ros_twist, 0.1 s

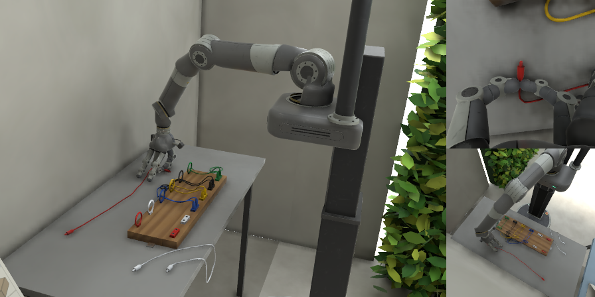R 672 -225 4, 0 0 -100, 26 97 0, 0, tips 0 -13 158, 30 125 157, 0 9 160, -30 121 160. Base. Camera -93 1482 851, 26 -89 -37, -95 -30 6

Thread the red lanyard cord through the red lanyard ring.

twist: {linear: {x: 0.002, y: 0.004, z: 0.000}, angular: {x: 0.00, y: 0.00, z: 0.00}}
gripper: {position: 0.000}
thumb: {thumb_x: 0.000, thumb_y: 0.010, thumb_z: -0.026}
index: {index_x: 0.000, index_y: 0.000, index_z: 0.000}
middle: {middle_x: 0.000, middle_y: -0.034, middle_z: -0.047}
ring: {ring_x: 0.000, ring_y: 0.000, ring_z: 0.000}
cmd_vel: {linear: {x: 0.000, y: 0.000}, angular: {z: 0.00}}
